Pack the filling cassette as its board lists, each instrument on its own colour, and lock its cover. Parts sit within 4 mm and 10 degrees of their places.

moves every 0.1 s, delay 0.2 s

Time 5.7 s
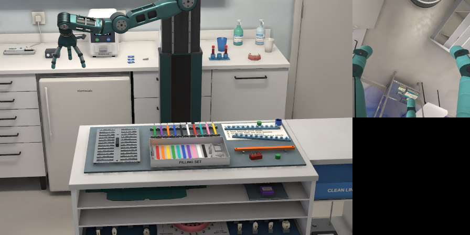C525 R369736929500600500509500400148t500416653i573542653m427542653e433685930

hold
R500501492499501502500t500506500i495497500m505497500
R499502480497503505500t500512500i490494500m510494500
R499503464495505508500t500511500i490494500m510494500
R500503451494506511500t500509500i491495500m509495500
R502504444493507512500t500506500i491495500m509495500
R504503443492508512500t500505500i491495500m509495500
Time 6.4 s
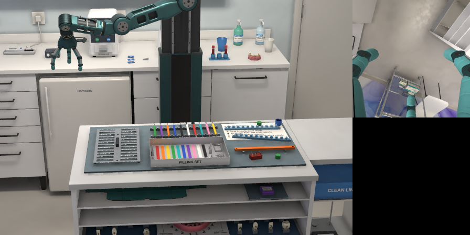C525 R368737919492600495504496400128t500428653i562536653m438536653e435686927

R506502445491508511500t500505500i491495500m509495500
R508501447490508510500t500507500i491495500m509495500
R511501447490509510500t500508500i491495500m509495500
R514500446489509510500t500508500i490494500m510494500
R515499451490508508500t500508500i490494500m510494500
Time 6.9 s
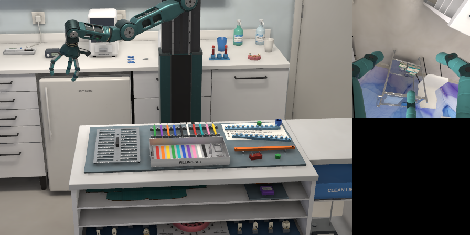C525 R369738891470594484493481402101t500437653i549529653m451529653e441690915

R514499462492507506500t500508500i490494500m510494500
R512499470493506505500t500508500i490494500m510494500
R511499473493505504500t500509500i489494500m511494500
R514498468492506504500t500512500i495497500m505497500
R521499460491508505500t500512500i495497500m505497500
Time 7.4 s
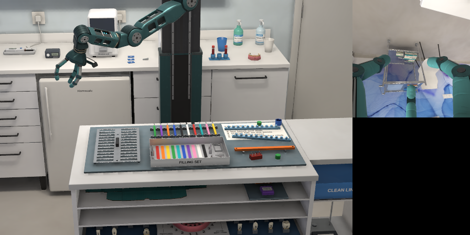C525 R375737869456586476483465408070t500450653i535520653m465520653e449694906

R528499454489510506500t500513500
R532498453488511506500t500505499i491495498m509495498
R535497454487511505500t500514495i480488491m520488491
R539497455486511504500t500505498i496497498m504497498
R541497458486512503500t500500501i507504502m494504502
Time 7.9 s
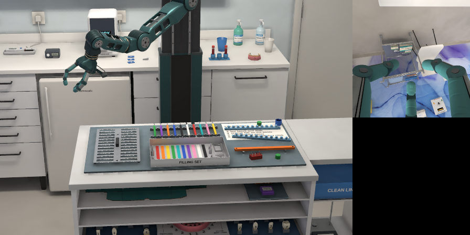C525 R387736847443576469473448419045t500466652i525515652m475515652e458698898

R542498462486512502500
R544499466487511501500
R546499468487511500500
R548499471487512498500
R551500473487512497500
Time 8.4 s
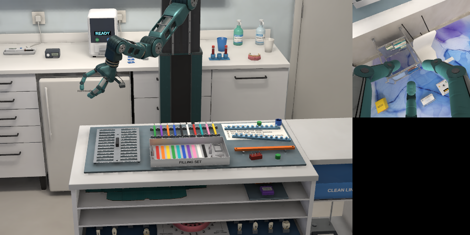C525 R408735826433566465462429440047t500468652i528516652m473516652e472703890

R553501476487512497500
R554502479488512496500
R554502483488512495500
R555503486489511494500
R556504489489511493500
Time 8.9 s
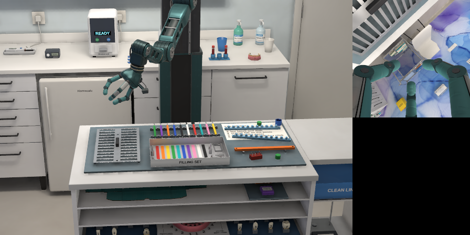C525 R435735813429562466447421467048t500468652i528516652m473516652e486707886

R555504491490511493500
R555505494491510492500
R556505496491510491500
R556506499492510490500
R557507501493510490500
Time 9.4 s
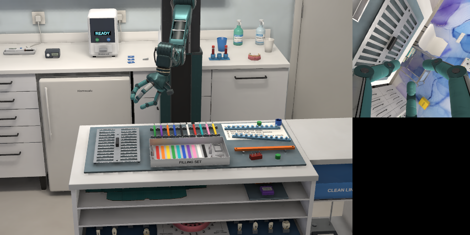C525 R463737808430564469434425493048t500468652i528516652m473516652e500712885

R557507503494510489500
R556507505495510489500
R555507507495509488500
R556507509496509488500
R555507511497509488500
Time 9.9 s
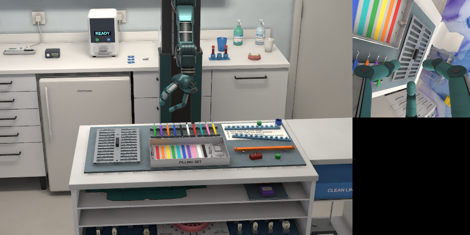C525 R493741809437573473422439514048t500468652i528516652m473516652e513715887

R553506512498508488500
R546506512498507489500
R537505511499505491500
R530504510500504492500
R528503510500504493500
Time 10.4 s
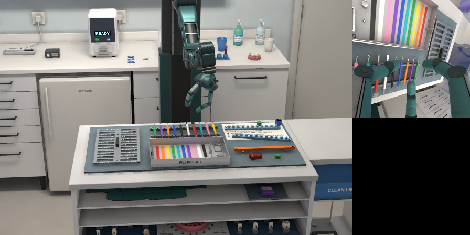C525 R519745814449583477415456529048t500468652i528516652m473516652e523718890

R532503512500505492500
R541504515500506490500
R547504519501506488500
R551504522502506487500
R546503522503506488500
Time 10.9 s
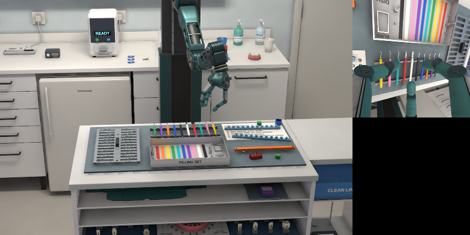C525 R538747820461590481412470536048t500468652i528516652m473516652e528721893

R536502518503505490500
R527502515502503492500
R525501514502503493500
R531501518503504492500
R539501524505505490500
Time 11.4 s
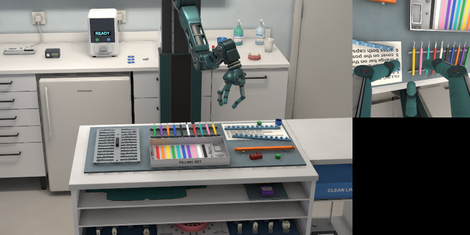C525 R558748830476596487411484543048t500468652i528516652m473516652e534723898

R544501529506505488500
R545500531506504488500
R538499528506504489500
R527499522505503492500
R515499513503502495500
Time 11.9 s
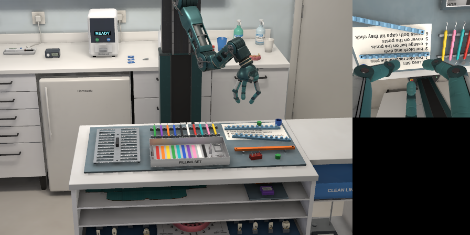C525 R579749843494600496413496549048t500468652i528516652m473516652e540725902

R506500505
hold
R500500500
hold
B505500504
B517500513
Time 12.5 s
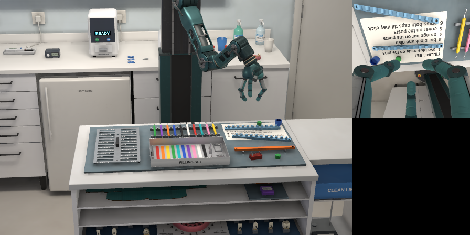C525 R585748848500600500414500551048t500468652i528516652m473516652e542726905

B533501526
R501503496 B547502537
R502504494 B556502543
B558502543
B553502540
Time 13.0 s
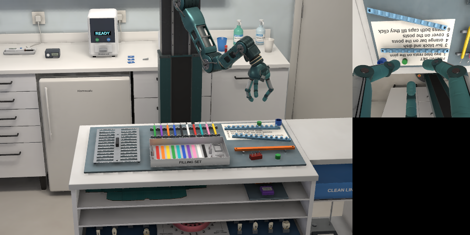C525 R594747843500600499411501545048t500468652i528516652m473516652e547726896

B542501533
B526501520
B511500508
hold
hold
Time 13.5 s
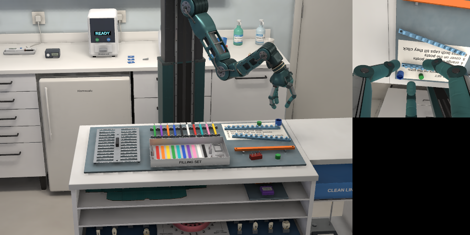C525 R615749828500600500406500534048t500468652i528516652m473516652e561726877

hold
R500501498
hold
hold
hold
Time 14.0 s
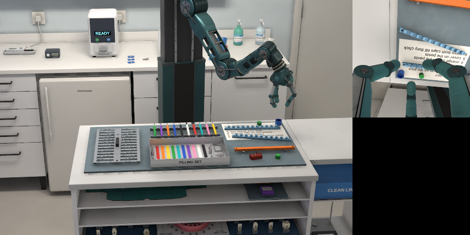C525 R614748829500600500406500534048t500468652i528516652m473516652e561726877

hold
R495503503500501500500
R489509506500502500500
R479518512500503500500
R470523517500504500500
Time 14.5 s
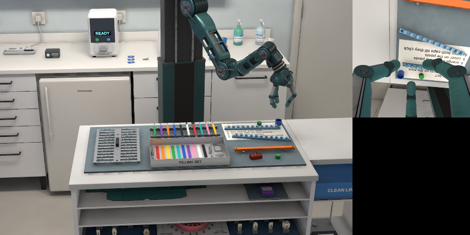C525 R614748829500600500406500534048t500468652i528516652m473516652e560726877

R464527522500505500500
R462529523500506500500
R463529522500506500500
R466527520500505500500
R476521514500504501500
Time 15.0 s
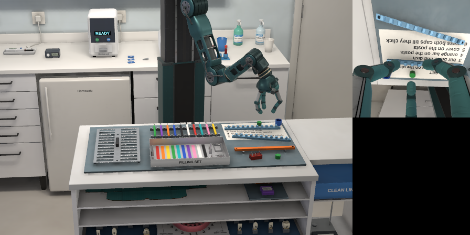C525 R599760838500600499409501541048t500468652i528516652m473516652e548738889

R485515509
R494508504
hold
hold
hold
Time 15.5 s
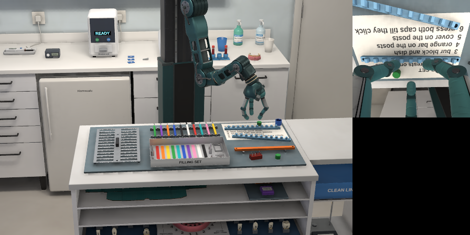C525 R588770845500600499411500546048t500468652i528516652m473516652e538744900

R500508499
R501517499501501500500
R501525499
R501526499
R501522500
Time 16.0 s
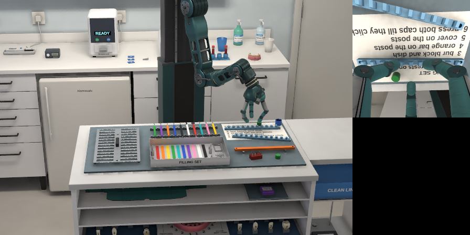C525 R589774845500600500412500547048t500468652i528516652m473516652e537744901

R500514500
R500507500
hold
R500500500
hold
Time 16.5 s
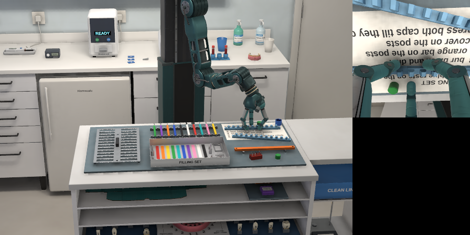C525 R589783845500600500412500547048t500468652i528516652m473516652e535745903

Rt500507500i494496500m509495500
Rm508495502
Rt500505500m509495502
Rt500502500m509495501
Rm511494499
Rm511494498
hold
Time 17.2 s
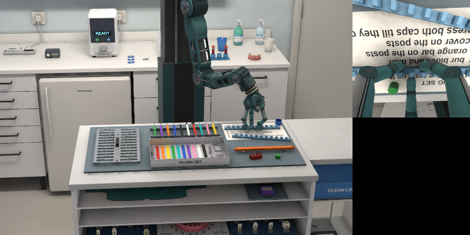C525 R589783845500600500412500547032t500474653i522513652m482510655e535745903

Rm509495497
Rm512493495
Ri499499500m515491493
Rt500501499i498499500m517490490
Rt500502499m517490489
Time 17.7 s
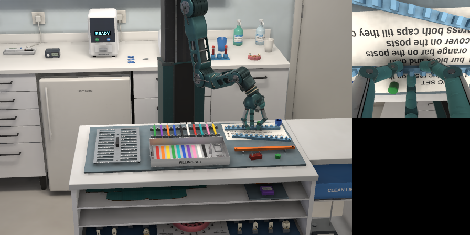C525 R589782845500600500412500547026t500474653i523513653m490506654e535745903

Ri496498499
R500500500
R500494500
R500486500
R499475499
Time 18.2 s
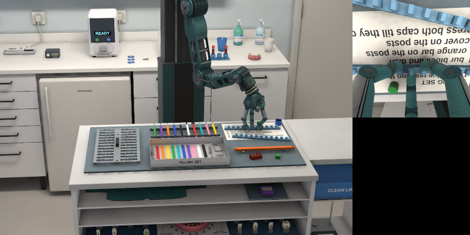C525 R589782845500600500412499547025t500474653i523513653m492505653e535745903

R495468497
R484471489
R472479480
R462489474500499500500
R457495470
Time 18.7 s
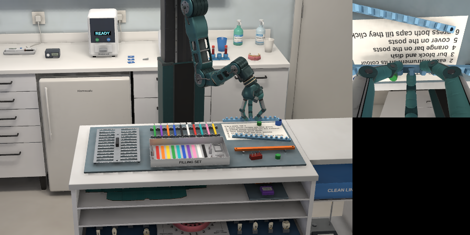C525 R584770842500600500412500547025t500474653i523513653m492505653e537744899

R454498469500499500500
R455499469
R455500470
R455500470500499500500
R455500470
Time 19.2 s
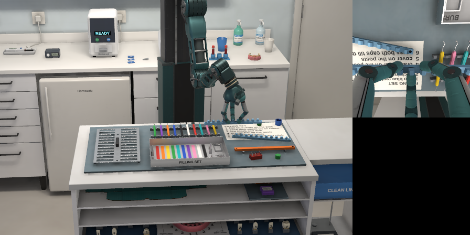C525 R562767827501600500411500546025t500474653i523513653m492505653e531743892

R455500469
R455500469
R455500470500499501500
R455500470
R455500470
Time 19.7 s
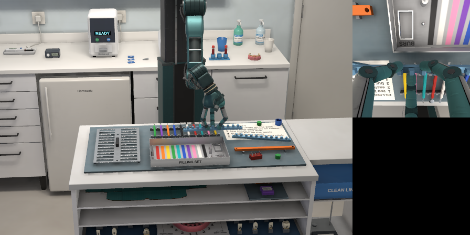C525 R538768812501600500411501545025t500474653i523513653m492505653e523738881

R455499469
R456500470499499500500
R459502472
R464505476
R475508483
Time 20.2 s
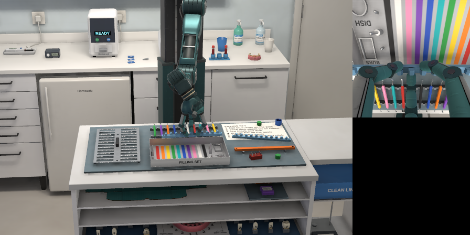C525 R515768797501600500410500544025t500474653i523513653m492505653e513730868

R487510492
R496507497
hold
hold
hold
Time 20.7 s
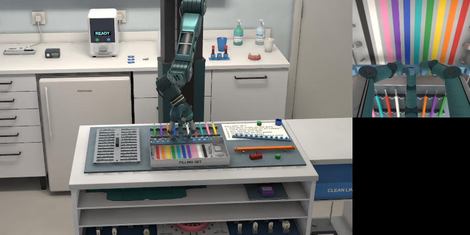C525 R506772791500600500410500543025t500474653i523513653m492505653e507723862

R500503499
R501508498
R500513499500499501500
R500516500
R500515500
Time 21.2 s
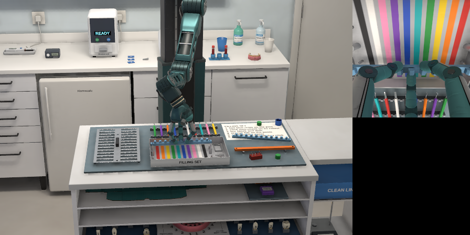C525 R506774790500600500410500543025t500474653i523513653m492505653e507723862

R500513500
R500509500
R500505500
R500502500
hold
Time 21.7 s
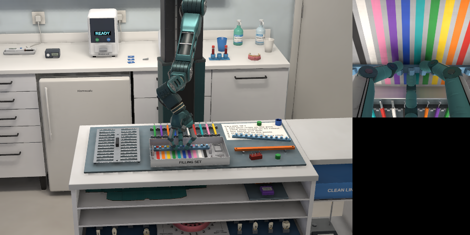C525 R506780790499600500410499543025t500474653i523513653m492505653e507723862

hold
Rt500501500i499500500m500500499
Rt500499500m501500500
Ri501501500m499500500
Rt500498500i502501500
R500498500t500497500i503502500m499501499
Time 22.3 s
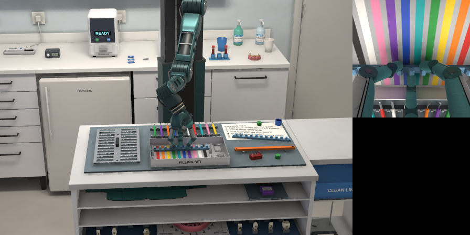C525 R506781790499600500410499543027t500473653i523513653m490506654e507723862

R500496500t500497500i503502500m498501499
R500491500t500492500i507504500m489506499
R501485501i505503499m485509499
R507476503500501500500t500496500i502501500m484509500
R516471505500502500500t500501500i499499500
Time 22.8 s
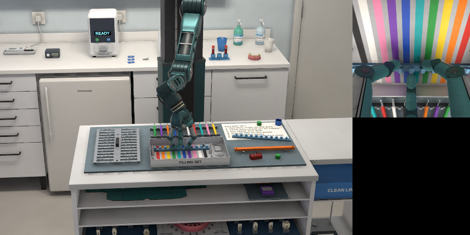C525 R506778790499600500410499543039t500466653i528516653m485509653e507723862

R530473510500503500500t500504500i498499500m495503500
R542479514500503500500
R549484517501503499500
R551487517501504499500
R551488517500504500500
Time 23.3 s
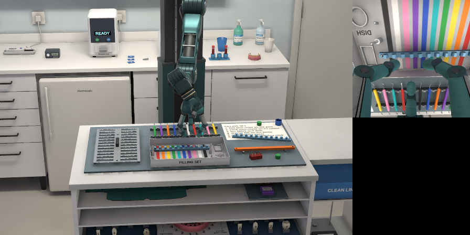C525 R519766795499600499411500546048t500468653i528516653m472516653e513727865

R551489517500504500500
R551489517500504500500
R550489517500504499500
R550488517500504499500
R551488517500504499500
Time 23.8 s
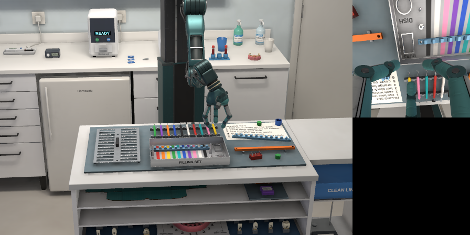C525 R546759803499600500415500553048t500468653i528516653m472516653e525732870

R551488517500504500500
R551489517500504500500
R551489517500504500500
R550489517500504500500
R548488517500504499500
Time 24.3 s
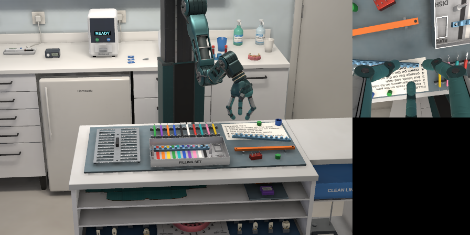C525 R572754811500600499419500559048t500468653i528516653m472516653e538733874

R544489515500504499500
R533492511
R521495507500502500500
R510498503
hold
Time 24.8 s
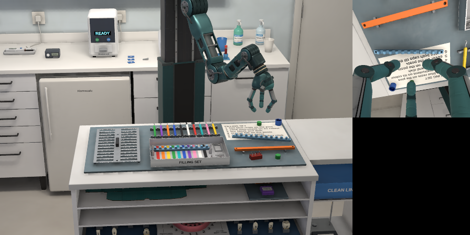C525 R593749818500600499423500563048t500468653i528516653m472516653e550730875

hold
hold
hold
hold
R500504500e500504499
R500512500e500512499
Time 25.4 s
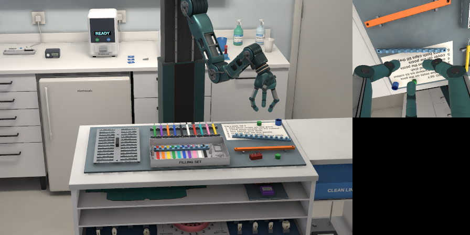C525 R595748819500600499423501564048t500468653i528516653m472516653e552729875

R500521500e500520500
R500527500e499524501
R500527500e499524501
R500524500e499523500
R500523500e500522500
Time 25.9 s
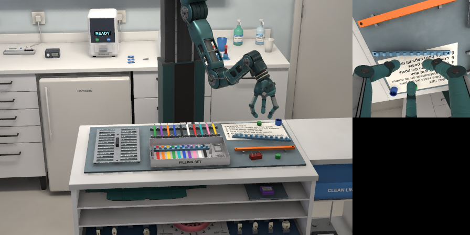C525 R595758819500600500423500564048t500468653i528516653m472516653e552736875

R500522500e500522500
R499520500e500521499
R500515500e501519497
R500508500e502512497
hold
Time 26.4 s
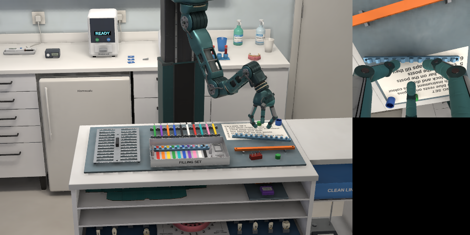C525 R595769819500600500423500564048t500468653i528516653m472516653e551748876

R500499500
hold
hold
R500509501501499500500
R500518501
